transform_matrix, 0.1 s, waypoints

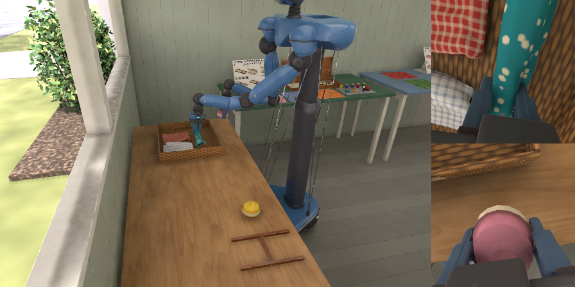R 360 -276 115, 19 0 -98, -1 -100 0, 63. L 572 -136 83, 11 0 -99, -99 0 -11, 28. Base. Camera 820 1585 929, -19 -86 -48, -98 22 -2
right matrix: 0.981 -0.009 0.192 0.360 -0.008 -1.000 -0.002 -0.276 0.192 0.000 -0.981 0.115; gripper: 0.063
left matrix: 0.004 -0.994 0.111 0.572 -1.000 -0.004 -0.004 -0.136 0.004 -0.111 -0.994 0.083; gripper: 0.028
base: 0.000 0.000 0.000

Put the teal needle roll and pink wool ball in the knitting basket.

right matrix: 0.983 -0.008 0.185 0.360 -0.007 -1.000 -0.006 -0.276 0.185 0.005 -0.983 0.115; gripper: 0.061
left matrix: 0.003 -0.976 0.217 0.574 -1.000 -0.004 -0.003 -0.135 0.004 -0.217 -0.976 0.075; gripper: 0.026
